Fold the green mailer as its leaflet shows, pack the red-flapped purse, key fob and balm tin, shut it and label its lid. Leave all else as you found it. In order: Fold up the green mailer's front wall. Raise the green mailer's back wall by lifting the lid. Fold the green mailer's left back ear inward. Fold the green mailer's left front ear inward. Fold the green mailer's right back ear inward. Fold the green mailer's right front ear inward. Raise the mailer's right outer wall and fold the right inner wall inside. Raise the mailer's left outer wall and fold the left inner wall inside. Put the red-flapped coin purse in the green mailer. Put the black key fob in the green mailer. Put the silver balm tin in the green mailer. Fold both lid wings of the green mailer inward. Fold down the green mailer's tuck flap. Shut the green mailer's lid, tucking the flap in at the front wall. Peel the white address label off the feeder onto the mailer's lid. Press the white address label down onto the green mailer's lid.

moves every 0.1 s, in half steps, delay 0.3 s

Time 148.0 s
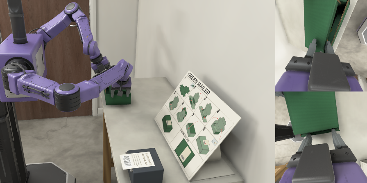C528 R487671557492588547599500517070e443626463 L471664586544589508412545485033e411585651

L482512498494500530500
L478512498496500523512
L480512497
L482516498500500506505
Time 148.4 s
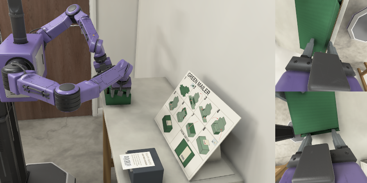C528 R487671557492588547599500517070e443626462 L469666585526596504405527484047e413587652

L484522497500500500500e503508503
L489526498e506510504
L491528499501500497500e505510502
L496528500501500497500
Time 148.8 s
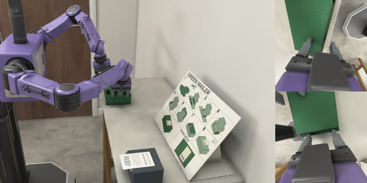C528 R487671557492588547599500517070e443626462 L465668585521598504404522484065e413588652

L498526501
L500524500499500498500
hold
hold
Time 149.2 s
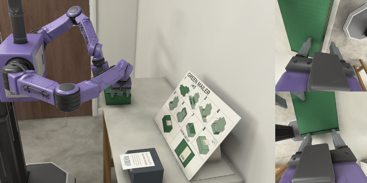C528 R487671557492588547599500517070e443626462 L464672585524597504404524484065e414589652

hold
R500492496497500499497 L501490502501500502500
R498474488499500498495 L503472501500498500494
R499458470500498496500 L510456498496490500493
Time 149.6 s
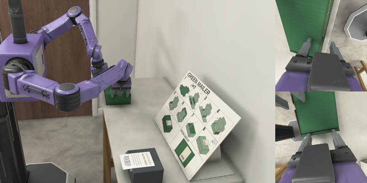C528 R487671557492588547599500517070e443626463 L464674585525597504405526484065e414589652

R502452448505498490500 L518450491489480500494
R509464415506496483500 L529454487481472501500e497496503
R515478392509496478497 L539462483477466502494e503502501
R519486380510496475500 L543466484475464503500e504504500
